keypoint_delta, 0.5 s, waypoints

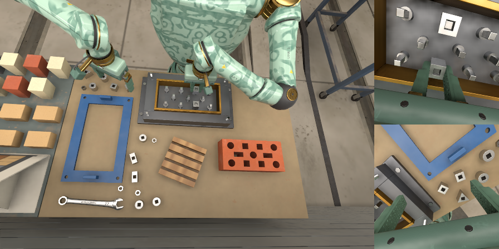R -194 553 338, 0 100 0, -90 0 43, 110. L 101 624 366, 0 100 -1, -100 0 2, 23. Base. Camera 691, 10 94 32, 99 -10 0

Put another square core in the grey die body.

R500500500494500502504500497 L499500500487501500517500500 B500500500
